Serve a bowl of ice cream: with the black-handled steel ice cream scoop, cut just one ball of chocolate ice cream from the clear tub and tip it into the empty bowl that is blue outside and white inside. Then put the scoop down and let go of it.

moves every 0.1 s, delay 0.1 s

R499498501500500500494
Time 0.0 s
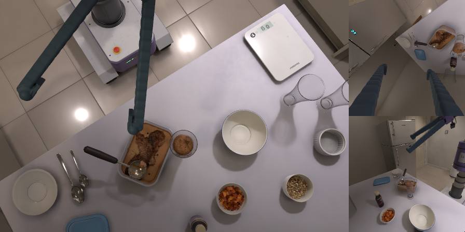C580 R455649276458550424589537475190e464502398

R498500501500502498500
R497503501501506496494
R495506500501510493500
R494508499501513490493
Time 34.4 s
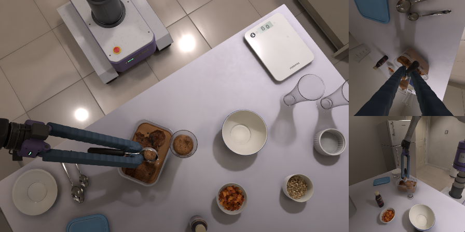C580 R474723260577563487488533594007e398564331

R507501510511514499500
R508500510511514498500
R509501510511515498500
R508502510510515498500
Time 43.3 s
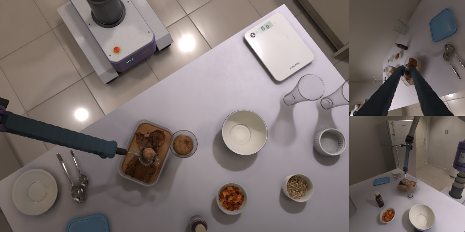C580 R455707260576562483436577496021e386551339

R499486484496488511500
R501487484496487511500
R502487485496486511500
R503488486496487511500
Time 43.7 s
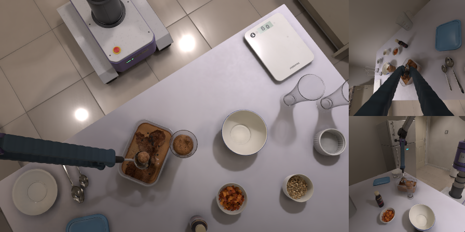C580 R455702253567574495427564478021e395550338

R503488486496487511500
R505488487496487511500
R506489488496487511500
R507490490496486510500
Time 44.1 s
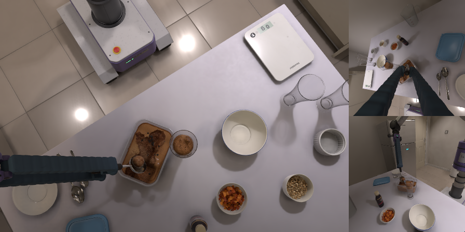C580 R457698247553585503423550460021e405552336

R508491491497486510500
R509494492497487511500
R511496494496487511500
R513496496496487510500
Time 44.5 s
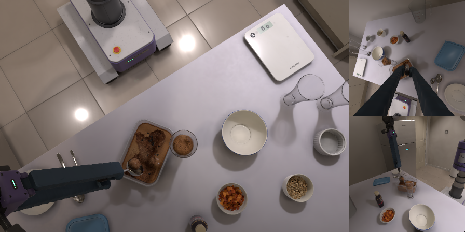C580 R462696243537593509426535442021e417556334

R512498498497489509500
R510500499498492506500
R505500501499495503500
R501498501
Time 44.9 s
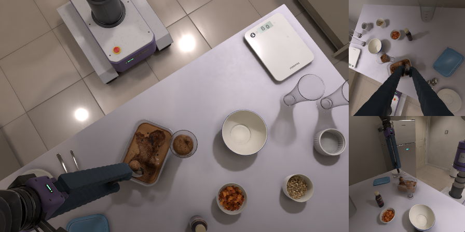C580 R466696243525596511431525432021e426559334

hold
hold
hold
R501497504498499502500
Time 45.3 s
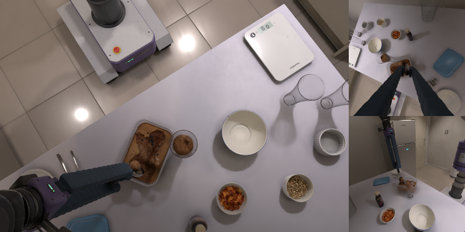C580 R466696242526596511432526432021e426559334

R504497507496499505500
R509496513493499509500
R512497516491499512500
R513498519490499514500
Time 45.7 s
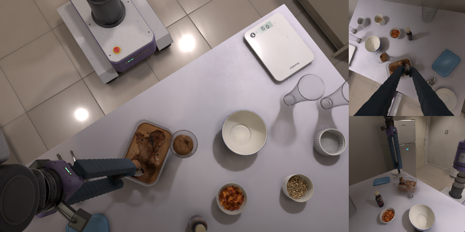C580 R469696247515599501430511429021e434545342

R514499520489498515500
R514501520488498515500
R514502519488497514500
R512503517489497513500
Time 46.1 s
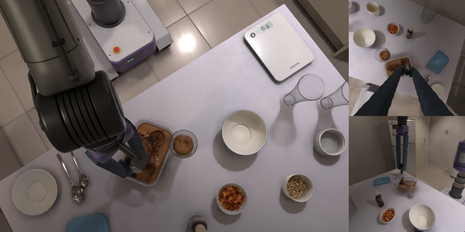C580 R475697255494598482433483427021e450530357

R510504515489497512500
R510505513490497510500
R509505514490497509500
R507506513490497509500
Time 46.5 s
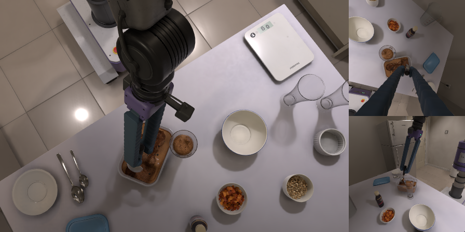C580 R480700261481592465441461429021e463527366

R507507512490497509500
R507507512490497509500
R506508512490497508500
R506510513488497509500
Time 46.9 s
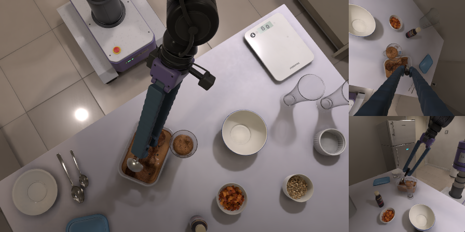C580 R483704266472582450451443434021e475529371

R507511513488497509500
R507511510490498507500
R504508506493499505500
R501506503497499502500
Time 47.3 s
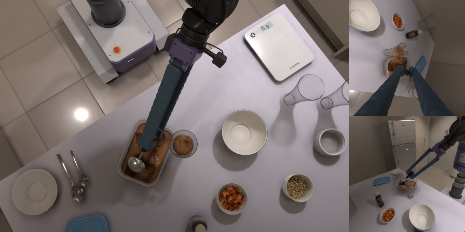C580 R485710270466570438460429442021e489538374

R500505501
R499505500
R499505500
R499506501
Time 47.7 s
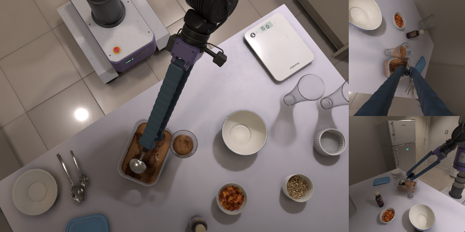C580 R486712270466569437461428442021e490541373

R499506501
R499506501
R499506500502500499500
R497502498504501497500
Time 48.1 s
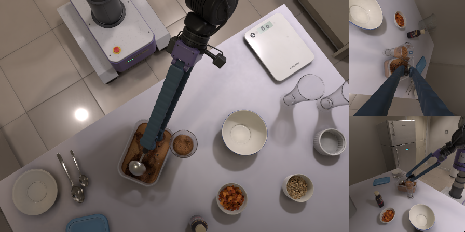C580 R486715270466569436461428443021e491543372

R494499496508502495500
R491495491513503492500
R489493488514504489500
R491492487514504489500
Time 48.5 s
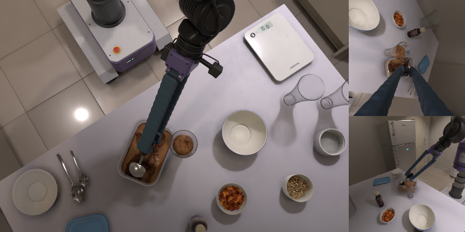C580 R483713266470580448453440436021e480536368

R492492488512503490500
R493493488511503491500
R492494488510503491500
R491495487510503491500
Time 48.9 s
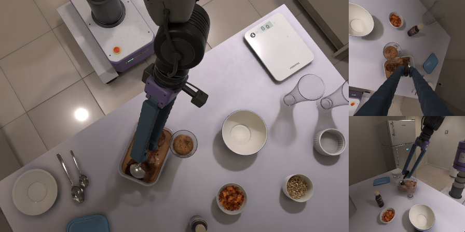C580 R480709261478591465443459429021e467533363

R490495487509503490500
R490496487509503490500
R488497486510503489500
R486498484511504488500
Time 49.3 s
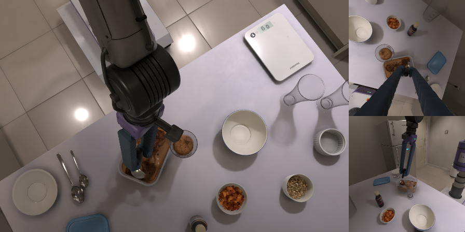C580 R476707255491598481435480427021e454536354

R484499483511504487500
R484500484511505487500
R483501484512505487500
R483503484511506487500
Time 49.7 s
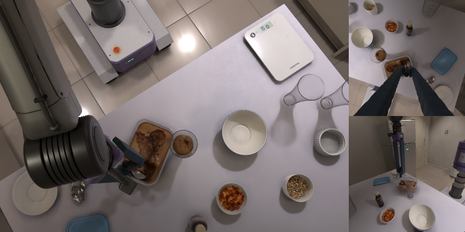C580 R470707248508600500429506430021e439549341

R483504486510506486500
R482504488510506486500
R482504489510507486500
R483505490509507487500
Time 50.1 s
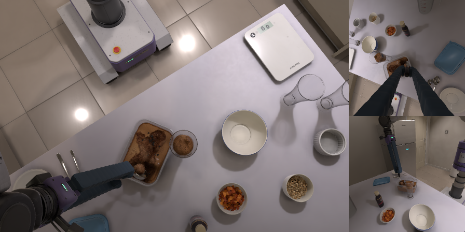C580 R463709243529594516427532440021e423573328

R484506492508507488500
R488504496505505491500
R492502498503503495500
hold
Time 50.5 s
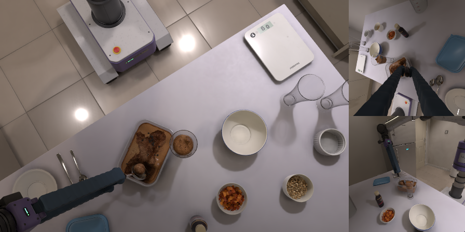C580 R458712240543588522429548449021e412592322

hold
hold
hold
R501499501501503502500
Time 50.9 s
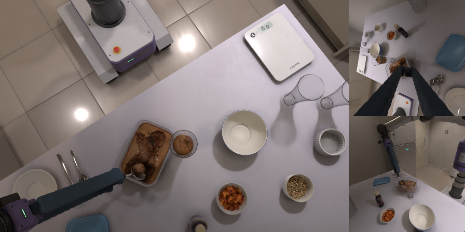C580 R458712240542588522428548449021e412592322

R505500501503506504500
R509501502505509507500
R511502503506510509500
R509504503505509508500
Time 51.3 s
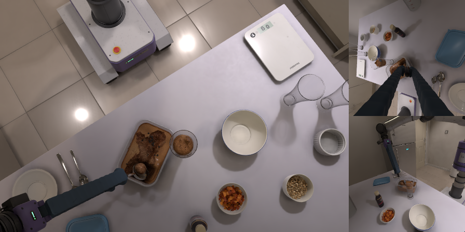C580 R461712241537590523419544461021e417594322

R507505503504507506510
R504506502502504503509
hold
hold
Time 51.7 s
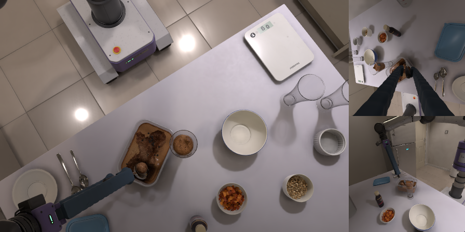C580 R463714241534591525414541468030e420597322

hold
R500498499497501499500
R500498500495502498500
R499495501492504497500
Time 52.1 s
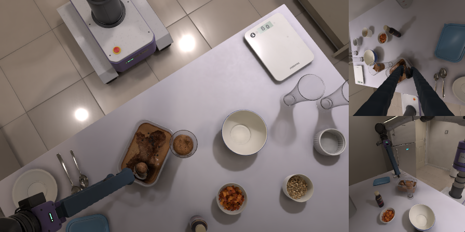C580 R463714241536591521415541468030e419588323

R499496500491504497500
R499496500490505497500
R499496499489505497500
R498495500488505497500
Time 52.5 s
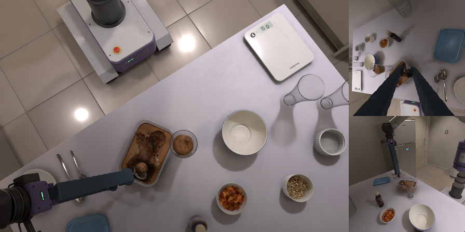C580 R463713240542591505415541468030e415564330

R499496500491504497500
R499498501494503499500
hold
R500498501500500500500
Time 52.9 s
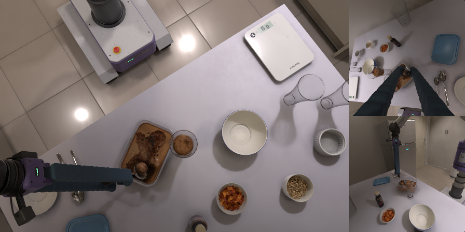C580 R463712240544589494414540468030e413554335

hold
R499499501500500500470
hold
hold
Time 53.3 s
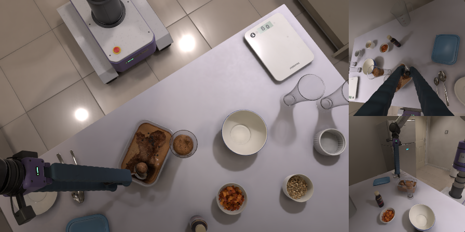C580 R463712240545589494414541468021e413554335

hold
R499499500
hold
hold
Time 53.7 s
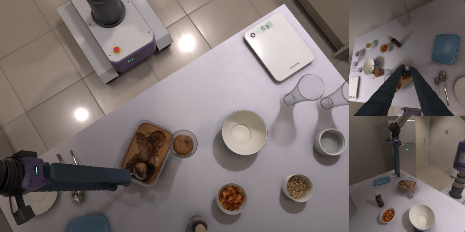C580 R463712240545589494415541468020e413555335

R501497499501498501500
R503495497503495502500
R506493494505493502500
R508492493506492501500
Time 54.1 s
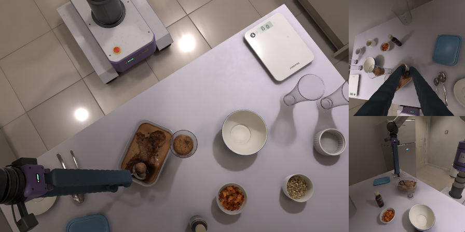C580 R464711239543590502416540465020e415561332

R509491493505491501500
R511490494504489503500
R514487496502489506500
R515486500498490509500
